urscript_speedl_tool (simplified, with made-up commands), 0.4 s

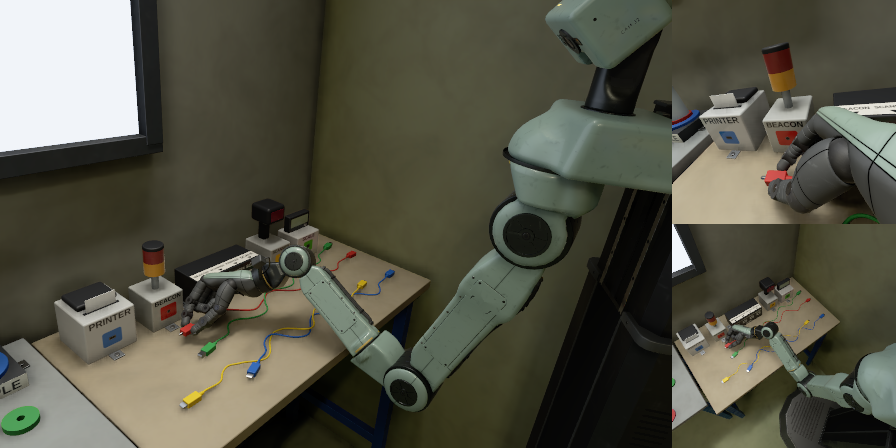R -246 630 846, -47 67 -58, -78 -1 62, 4, tips 21 40 149, 21 73 150, 8 53 80, -13 49 71. Base. Camera 666, 4 40 92, 99 -10 0

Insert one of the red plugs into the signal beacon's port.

speedl(in_tool([0.011, -0.006, -0.009, -0.16, 0.00, 0.15]), a=5)
rq_move(255)
set_thumb([0.000, 0.000, 0.000])
set_index([0.000, 0.000, 0.000])
set_middle([0.000, 0.003, -0.008])
set_ring([0.000, 0.002, -0.007])
set_base([0.000, 0.000, 0.000])
